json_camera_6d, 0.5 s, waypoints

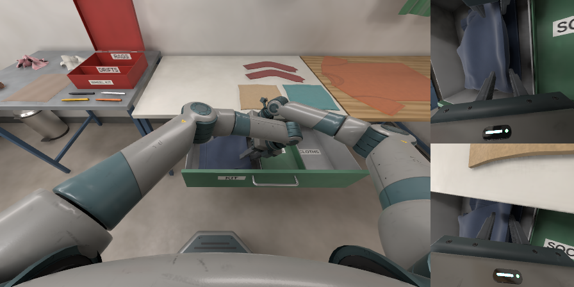R 153 -56 836, -45 41 80, 89 28 36, 39. L 153 72 736, -46 41 79, 89 28 37, 39. Base. Head 0 51. Camera 703, 0 -62 -79
{"right": {"position": [0.153, -0.056, 0.836], "rotation": [0.077, -0.870, 0.486, 0.890, 0.280, 0.359], "gripper": 0.039}, "left": {"position": [0.153, 0.072, 0.736], "rotation": [0.069, -0.868, 0.492, 0.887, 0.279, 0.367], "gripper": 0.039}, "base": [0.000, 0.000, 0.000], "head": [0.001, 0.898]}

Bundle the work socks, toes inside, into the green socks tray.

{"right": {"position": [0.166, -0.125, 0.732], "rotation": [0.017, -0.883, 0.470, 0.993, 0.069, 0.093], "gripper": 0.048}, "left": {"position": [0.168, 0.003, 0.633], "rotation": [0.014, -0.879, 0.477, 0.993, 0.069, 0.098], "gripper": 0.048}, "base": [0.000, 0.000, 0.000], "head": [0.001, 0.898]}
